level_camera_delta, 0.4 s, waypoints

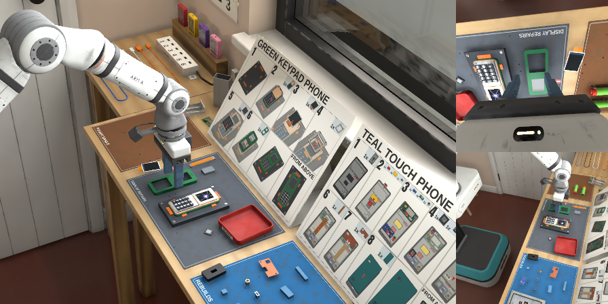R -123 1097 1353, -1 100 -1, -47 0 89, 51. Camera 1133, 1 60 80, 100 -1 0

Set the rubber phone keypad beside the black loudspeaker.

R518486417500500500497
